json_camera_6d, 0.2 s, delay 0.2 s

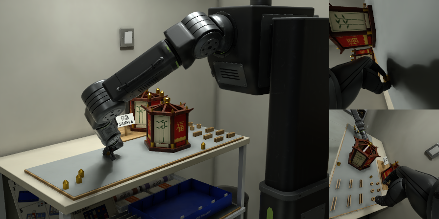R 244 -157 1723, 1 98 21, -100 2 -8, 22, tips 12 16 104, 12 63 106, 5 36 62, -8 34 55, -18 33 50. L -220 164 1481, -56 52 64, -67 16 -72, 5, tips 13 -27 104, 13 -52 105, 6 -37 54, -8 -33 49, -17 -33 46. Base. Camera 507, 0 -98 -22
{"right": {"position": [0.244, -0.157, 1.723], "rotation": [0.087, 0.213, -0.973, -0.996, 0.025, -0.084], "gripper": 0.022, "thumb": [0.012, 0.016, 0.104], "index": [0.012, 0.063, 0.106], "middle": [0.005, 0.036, 0.062], "ring": [-0.008, 0.034, 0.055], "little": [-0.018, 0.033, 0.050]}, "left": {"position": [-0.220, 0.164, 1.481], "rotation": [0.478, 0.840, -0.258, -0.674, 0.162, -0.721], "gripper": 0.005, "thumb": [0.013, -0.027, 0.104], "index": [0.013, -0.052, 0.105], "middle": [0.006, -0.037, 0.054], "ring": [-0.008, -0.033, 0.049], "little": [-0.017, -0.033, 0.046]}, "base": [0.000, 0.000, 0.000]}

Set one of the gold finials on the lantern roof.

{"right": {"position": [0.244, -0.157, 1.723], "rotation": [0.087, 0.213, -0.973, -0.996, 0.025, -0.084], "gripper": 0.021, "thumb": [0.012, 0.015, 0.104], "index": [0.012, 0.063, 0.105], "middle": [0.005, 0.036, 0.062], "ring": [-0.008, 0.034, 0.055], "little": [-0.018, 0.033, 0.050]}, "left": {"position": [-0.220, 0.146, 1.477], "rotation": [0.484, 0.836, -0.258, -0.674, 0.169, -0.719], "gripper": 0.000, "thumb": [0.013, -0.035, 0.102], "index": [0.014, -0.044, 0.103], "middle": [0.006, -0.037, 0.054], "ring": [-0.008, -0.033, 0.049], "little": [-0.016, -0.032, 0.047]}, "base": [0.000, 0.000, 0.000]}
